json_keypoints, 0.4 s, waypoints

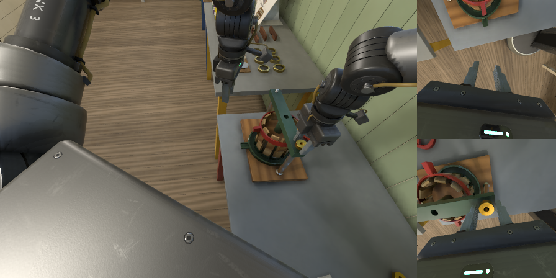R 505 -77 233, 0 0 -100, -83 -56 0, 39. L 519 182 312, 0 -1 -100, -99 -10 0, 34. Base. Camera 114 34 683, 50 27 -82, 47 -88 0
{"right": {"points": [504.9, -77.0, 353.5, 529.1, -60.7, 233.4, 480.5, -93.8, 233.5]}, "left": {"points": [519.4, 183.8, 431.5, 492.4, 179.5, 311.6, 545.9, 184.9, 311.5]}, "base": [0.0, 0.0, 0.000]}

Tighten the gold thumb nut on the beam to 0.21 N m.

{"right": {"points": [504.9, -77.5, 354.1, 517.4, -50.9, 234.1, 492.5, -104.3, 234.1]}, "left": {"points": [519.5, 183.7, 431.8, 492.5, 179.3, 311.9, 546.0, 184.8, 311.7]}}
